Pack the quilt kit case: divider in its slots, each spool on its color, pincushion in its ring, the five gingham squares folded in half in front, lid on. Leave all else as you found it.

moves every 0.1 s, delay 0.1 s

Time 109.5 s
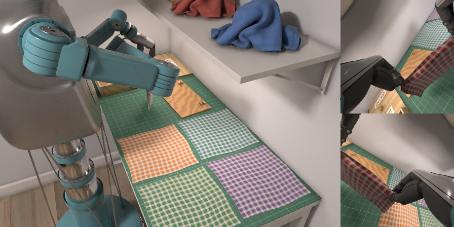C536 R473650500499600509600500509000t515537625i520551626m505548626e487601431 L469643549499600509400500491000t515457623i522453625m506455624e383631555

R502497499501503500500 L507494500
hold
L500500500
hold
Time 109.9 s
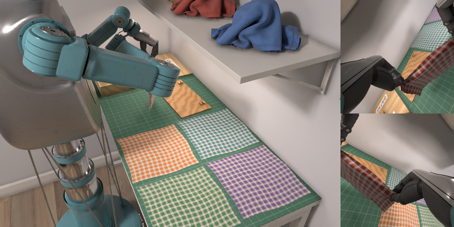C536 R474649499500600510600500506000t515537625i520551626m505548626e487601431 L471642549500600509400500494000t515457623i522453625m506455624e386630556

hold
hold
B498506506
B494517516
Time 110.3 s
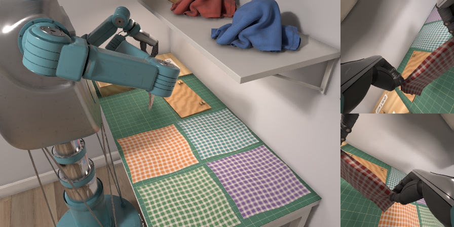C536 R473649500499599510600500507000t515537625i520551626m505548626e487601433 L470642550499600510400500493000t515457623i522453625m506455624e384630556

B490530528
B486541539
B483550547
B480555552
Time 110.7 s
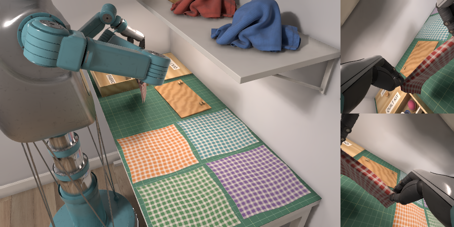C536 R455649522498600510598500518000t515537625i520551626m505548626e477601456 L447642571498600509402500482000t515457623i522453625m506455624e361630567

B479557554
B479556554
B481553551
B484546544
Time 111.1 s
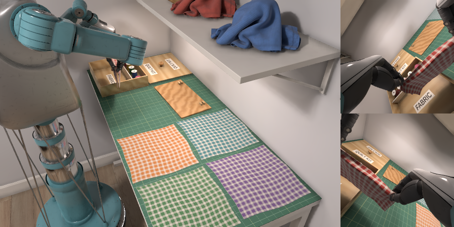C536 R424649550497600509594500534000t515537625i520551626m505548626e457601488 L408642597497600509406500466000t514457623i522453625m506455624e324630579

B487537535
B491525524
R502500499500500501500 L502499498501500501500 B496512513
hold
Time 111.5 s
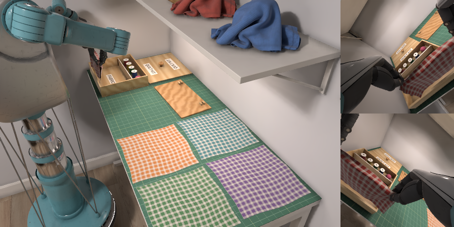C536 R408649562496600509591500541000t515537625i520551626m505548626e445601502 L387642607497600509409501459000t514457623i522453625m506455624e306630583

L503500499
hold
hold
hold
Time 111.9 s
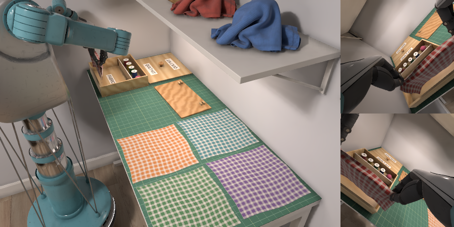C536 R409649561496600509591500541000t515537625i520551626m505548626e446601502 L388642606496599509409500459000t514457623i522453625m506455624e307630583

hold
hold
hold
hold
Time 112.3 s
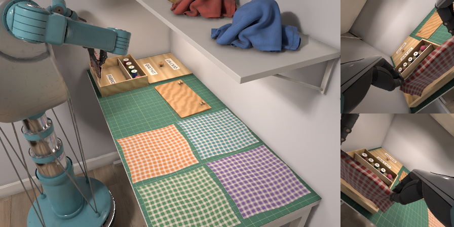C536 R409649561496600509591500541000t515537625i520551626m505548626e445601502 L388642606496599509409500459000t514457623i522453625m506455624e307630583

hold
hold
hold
hold
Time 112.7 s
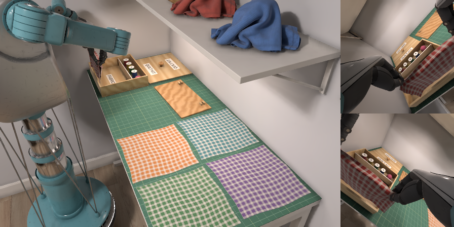C536 R409649561496600509591500541000t515537625i520551626m505548626e445601502 L388642606496599509409500459000t514457623i522453625m506455624e306630583

hold
hold
hold
hold
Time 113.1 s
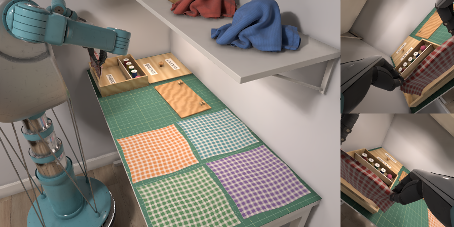C536 R409649561496600509591500541000t515537625i520551626m505548626e445601502 L388642606496599509409500459000t514457623i522453625m506455624e306630583

hold
hold
hold
hold
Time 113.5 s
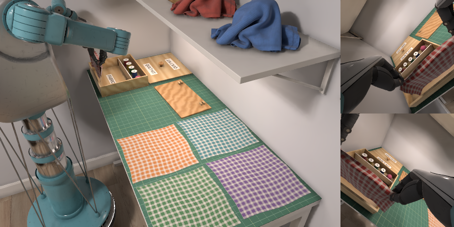C536 R409649561496600509591500541000t515537625i520551626m505548626e445601502 L388642606496599509409500459000t514457623i522453625m506455624e306630583

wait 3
R501500501 L501500501
R506500506 L506500506
R512500512 L513500512
R516500515 L517500516
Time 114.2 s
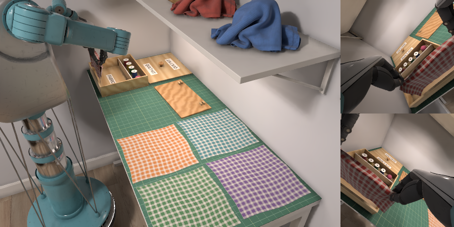C536 R410649563496600509591500541000t515537625i520551626m505548626e446600502 L390642608496599509409500459000t514457623i522453625m506455624e309629584

R518500517 L518501517
R518500517 L518500518
R518500518 L519500518
R518500518e503492502 L519500517
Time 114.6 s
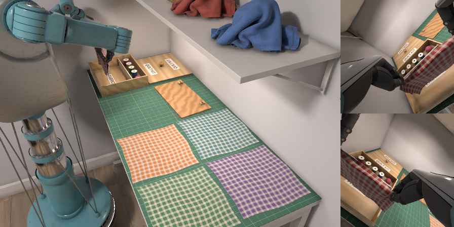C536 R418649569496600508591501541000t515537625i520551626m505548626e447598502 L398642615496599509409500459000t514457623i522453625m506455624e317627587

R518500517e502492503 L518501517
R517500517e501494502 L518500518
R517500517e500495503 L519500518
R518500518 L519500518
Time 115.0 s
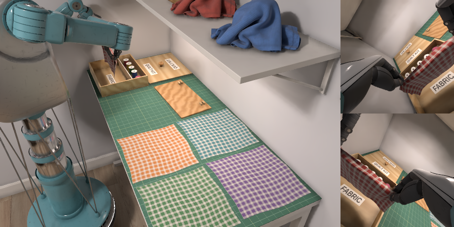C536 R426649577496600508591500541000t515537625i520551626m505548626e448595503 L406642622496599509409500459000t514457623i522453625m506455624e325624589

R518500517 L519501517
R518500517 L518500518
R517502517 L517501517
R514508514 L514506514
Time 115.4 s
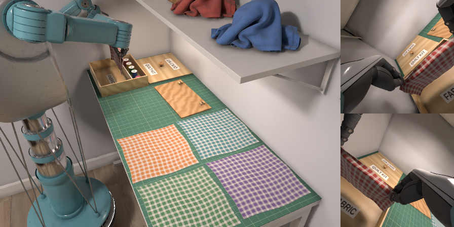C536 R434649584496600508591501541000t515537625i520551626m505548626e447594505 L414643629496599509409500459000t514457623i522453625m506455624e333619592

R509516510501501500500 L510513509
R504522505 L506518504
R501524502 L503520502
R500525500e494508501 L502521501
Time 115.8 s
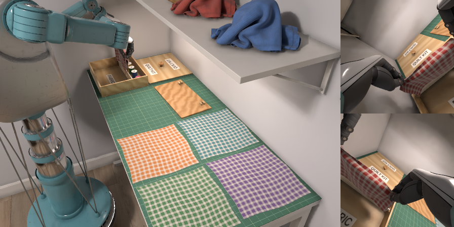C536 R437656587495600509592501540000t515537625i520551626m505548626e444598506 L418648632496599509409500459000t514457623i522453625m506455624e335619591

R500524501 L503520501
R500520501 L503516501
R500515500 L502511501
R500508500 L501506500
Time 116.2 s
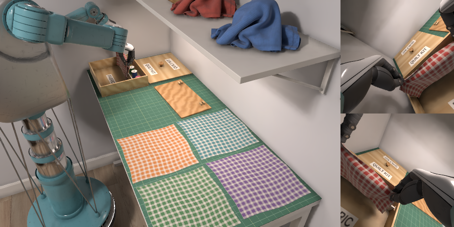C536 R437666588496599509592500540000t515537625i520551626m505548626e442601506 L419656633496599509409500459000t514457623i522453625m506455624e335620589

R500503500
hold
hold
hold
